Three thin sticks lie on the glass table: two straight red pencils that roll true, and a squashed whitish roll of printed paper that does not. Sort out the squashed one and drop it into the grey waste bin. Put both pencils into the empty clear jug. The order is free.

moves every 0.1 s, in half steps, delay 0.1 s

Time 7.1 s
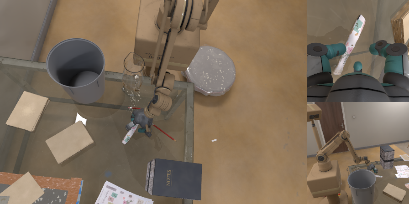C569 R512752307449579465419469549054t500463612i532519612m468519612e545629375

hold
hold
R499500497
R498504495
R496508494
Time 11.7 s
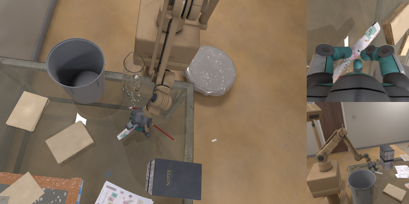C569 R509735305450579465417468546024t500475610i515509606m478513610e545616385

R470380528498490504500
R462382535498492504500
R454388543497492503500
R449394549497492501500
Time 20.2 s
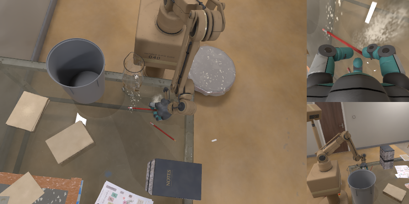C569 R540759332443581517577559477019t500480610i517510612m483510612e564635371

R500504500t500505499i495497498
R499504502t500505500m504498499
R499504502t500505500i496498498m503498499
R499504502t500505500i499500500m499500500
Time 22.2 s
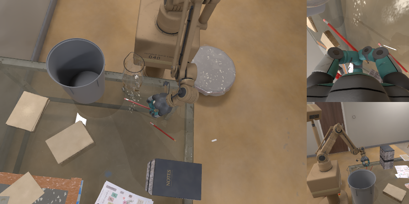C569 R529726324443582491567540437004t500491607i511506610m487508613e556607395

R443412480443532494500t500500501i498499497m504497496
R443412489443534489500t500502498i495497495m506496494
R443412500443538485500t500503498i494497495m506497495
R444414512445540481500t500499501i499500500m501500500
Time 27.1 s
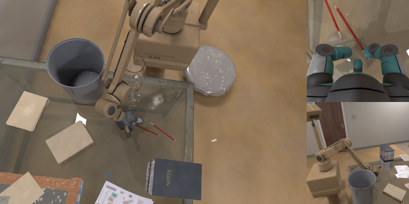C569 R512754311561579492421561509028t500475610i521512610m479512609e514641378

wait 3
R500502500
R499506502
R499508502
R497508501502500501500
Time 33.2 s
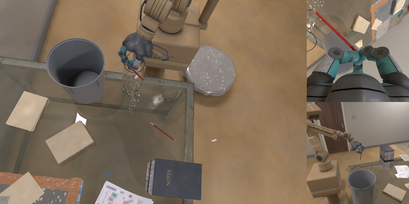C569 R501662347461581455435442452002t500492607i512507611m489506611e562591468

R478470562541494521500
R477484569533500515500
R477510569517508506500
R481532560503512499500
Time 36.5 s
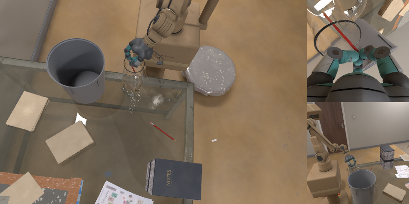C569 R504701371447580471432440458007t500490607i514508611m487508611e556589456

Rt500489502i507504499
Ri504502500m496502500
Rt500496501i501500500
Ri499500500
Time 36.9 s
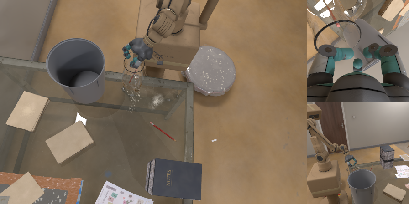C569 R504700371447580471432440458026t500478609i521512610m480512609e556589456

hold
hold
hold
hold
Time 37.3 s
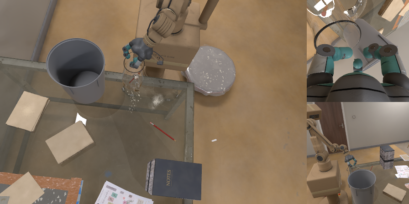C569 R504700371447580471432440458026t500477609i520512610m480512609e556589456

hold
R500484500t500499500i501500500m499500500
R502470496
R519468478505492504500
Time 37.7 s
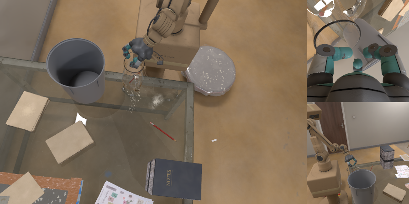C569 R504698371447580472431440458027t500476609i521512610m480512609e558589461

R538476451510484507500
R555500428515478507500
R565524416516476508500
R568538410516474512500
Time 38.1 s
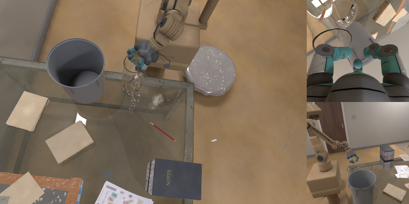C569 R513696359447580472440441446028t500476609i521512610m479512610e554589450

R567542412518468513500
R564542419521460516500
R561542425526454521500
R558542428528450524500
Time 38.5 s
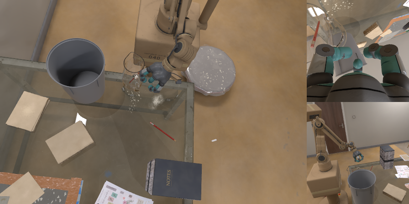C569 R527705341445578469464445425028t500476610i521512610m479512610e555592424

R557544429533450524500
R556544431537452524500
R554546430540452523500
R551546433543454522500
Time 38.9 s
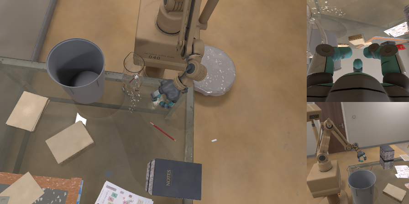C569 R539715326442575469504464407028t500476610i521512610m479512610e562601405

R550548435546456519500
R551550438550460516500
R548552439553462514500
R544552443556464508500
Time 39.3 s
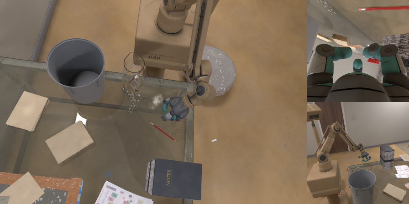C569 R550725312440577477537501407028t500476610i521512610m479512610e568613389

R540552446557466504500
R538554451558468503500
R536556455558472498500
R529558461558476494500
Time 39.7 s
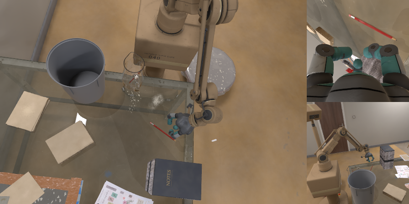C569 R559737301441580497558539428028t500476610i521512610m479512610e573630376

R523560469556480493500
R517558477550484492500
R511550485539488492500
R503536493525492494500
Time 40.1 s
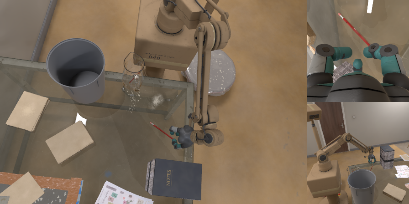C569 R564750294444580521568559457028t500476610i521512610m479512610e574650366

R501524498515496496500
hold
hold
R499500502
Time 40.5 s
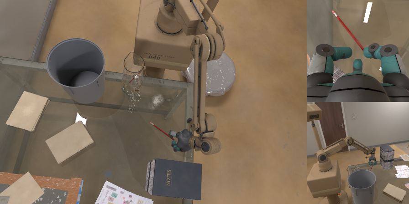C569 R564754294445579527571561465028t500476610i521512610m479512610e574655365

hold
R498502499
R498508499
R500518500
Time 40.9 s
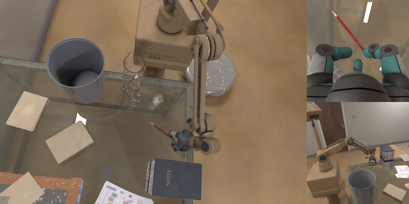C569 R564755294445579527571561465028t500476610i521512610m479512610e574656364

R500522500
R500518500t500502500i499499500m501499500
R500510500t500505500i495497502m505497502
R500504500
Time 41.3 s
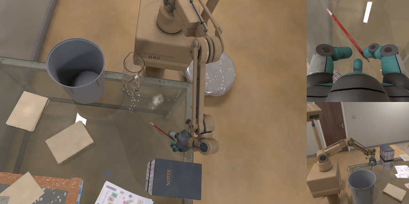C569 R564759294445579527571561465026t500477610i520512609m480512610e574659364

R500504500t500505500i494497502m506497502
Rt500505500i494497500m506497500
R498504499t500505500
R498506499t500505500i496498499m504498499
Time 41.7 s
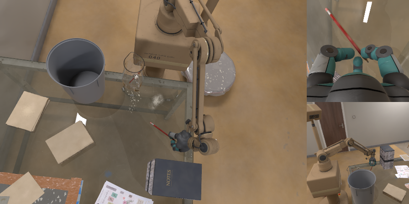C569 R564759294445579527571561465013t500483610i514508612m486508612e574660364

Rt500505500
R499506502t500505500i501500501m499500501
Rt500505499
Rt500505498
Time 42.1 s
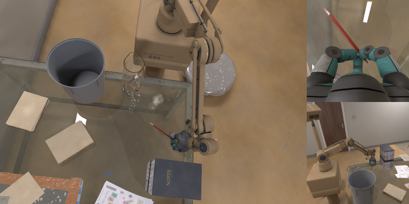C569 R564760294445579527571561464006t500488610i512507611m487507612e574660363

Rt500501499i499499499m501499499
Rt500501498i497498497m504498497
R499504502t500501497i494497495m506497495
R499496502t500502498
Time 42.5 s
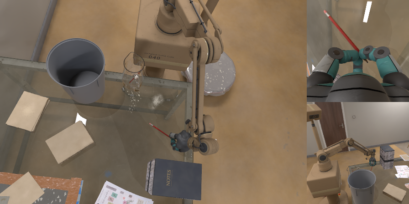C569 R564760294446579527571561464004t500491608i512507611m487507612e574660364

R497484501
R497466501497500501500m506496494
R497448501492502503500
R488436503478506505500
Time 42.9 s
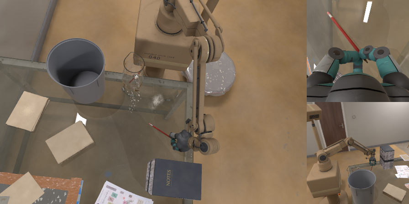C569 R564755294445580526571561463003t500492607i512507612m487507612e574653365

R473426505464510507500
R459414512456512509500
R451408519454516509500
R444404525453518507500
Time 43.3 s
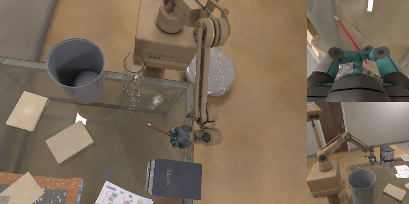C569 R557738295442581509564552443003t500493607i512507612m488507612e570631374

R443402529454518503500
R440404534455520501500
R438406540458520500500
R438408544459522499500
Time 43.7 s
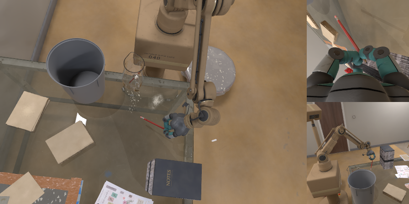C569 R545718302441580490553529420003t500493607i512507612m488507612e563611391

R438410548460524497500
R437414555461526493500
R436418558462528491500
R436422563463530490500
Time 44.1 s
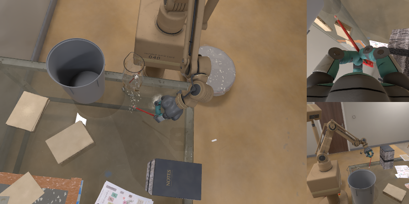C569 R531698312441578478537501407003t500493607i512507612m488507612e556597413

R437426565464530488500
R439428571463532485500
R439432575464536483500
R440440578467540480500
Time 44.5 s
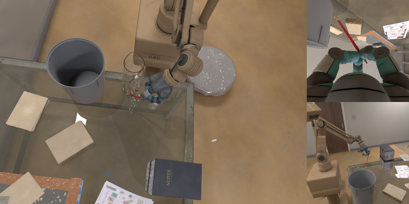C569 R518683327443577470513473405003t500493607i512507612m488507612e553589438

R441446581468542479500
R444450584469544477500
R447456586469546477500
R450466585472550476500
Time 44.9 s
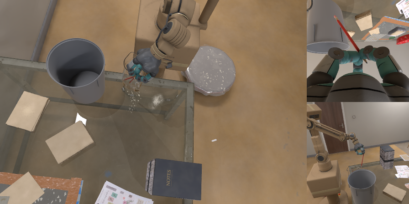C569 R505671345447579469477452416003t500493607i512507612m488507612e557589461

R453474582474552475500
R462486573478548477500
R472496560482540481500
R482504540490528489500
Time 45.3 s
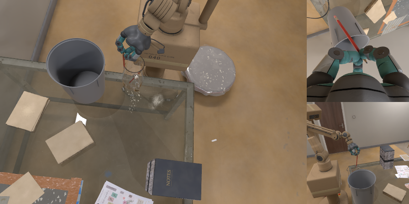C569 R496667361451583473441446441003t500493607i512507612m488507612e564592472

R490508522495514496500
R496508509499506497500
hold
hold
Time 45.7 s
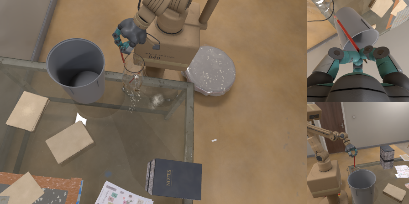C569 R494668366452584474433447449003t500493607i512507612m488507612e565592473

R509506504499500502500
R518514513497502501500
R537520526496504498500
R548524533496506498500
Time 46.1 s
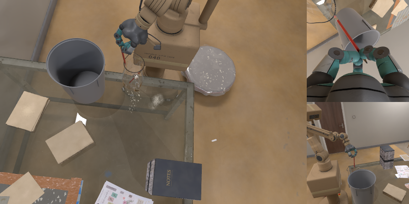C569 R497670368452584474432446450003t500493607i512507612m488507612e566593477

R542542528
R527560517498502499500
R515572507
R509574504
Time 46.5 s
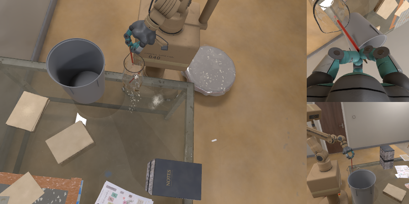C569 R505680373451583474431445453003t500493607i512507612m488507612e564594478

R506572505
R505568504
R505558504
R505544503
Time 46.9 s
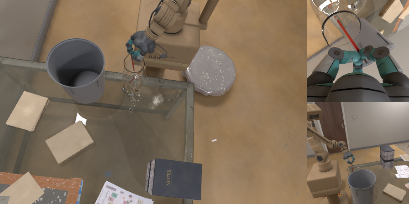C569 R506696374451583473431445453003t500493607i512507612m488507612e560590466

R504528502
R502516501
R500508500t500496501i497498496m503498496
Rt500488504i504502498m497502498
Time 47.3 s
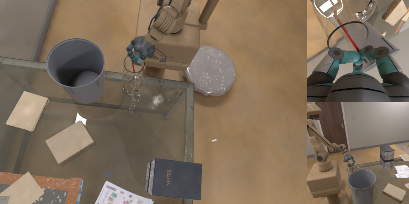C569 R507702374452583474431445453003t500492607i512507612m488507612e557589460

Rt500487502i508504498m493504498
Rt500488502i508505499m492505499
hold
Ri503502500m496502500
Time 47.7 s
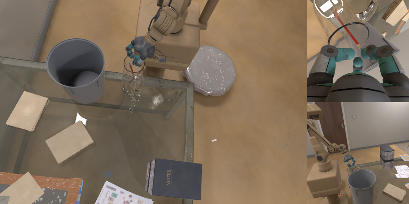C569 R507702374452584474431445453021t500479609i518511609m482510609e557589460

hold
hold
hold
R500488500
R500474500t500498499i501501500m499501500
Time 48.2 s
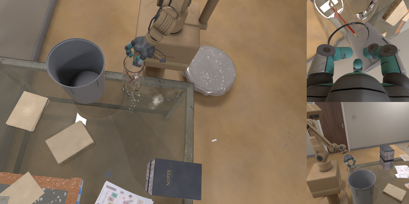C569 R507701374452584474431445453026t500477610i520512609m479512609e558589461

R501454503t500495499i504503500m496502500
R501436503t500491500i507504500m493504500
R503422503t500489501i510506501m491505501
R505416503t500489504i511506504m489506504
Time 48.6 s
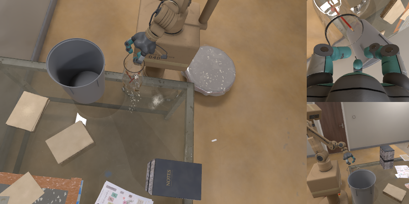C569 R507690374452584474430446453036t500471609i524514609m476514609e563593476

R505414503t500491505i509505505m491505505
R505416503t500494504
R506426505
R505440503i502501501m498501501
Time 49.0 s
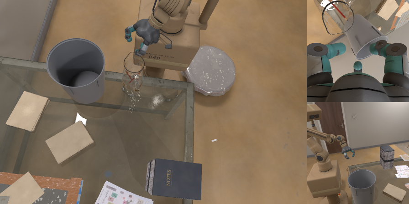C569 R508672375452584474430446453057t500461614i534519614m466519614e567598489

R504458502
R502474501
R502488501
R500496500
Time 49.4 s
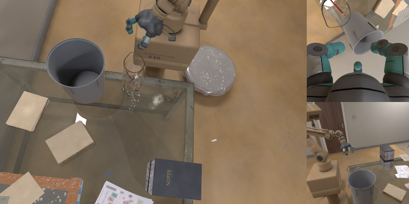C569 R509664375452584474431445453060t500460615i535520614m465520614e567600492

hold
hold
hold
hold
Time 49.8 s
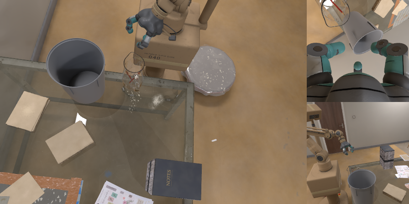C569 R509664375452584474431445453060t500460615i535520614m465520614e567600492

hold
hold
hold
hold
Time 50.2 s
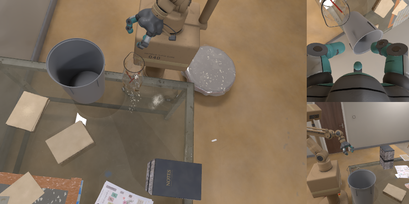C569 R509664375452584474431445453060t500460615i535520614m465520614e567600492

done
